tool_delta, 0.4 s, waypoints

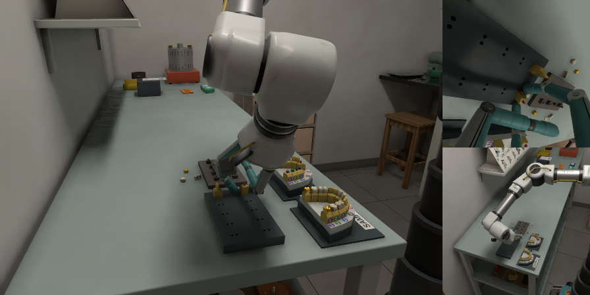R 42 286 518, -14 82 56, -20 -57 79, 49, tips 0 53 154, 18 9 199, -17 10 200. Base. Camera 311, 0 36 93, 100 1 0

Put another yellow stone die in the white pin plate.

R500500500500500500495t500501500i496498501m504497500 B500500500
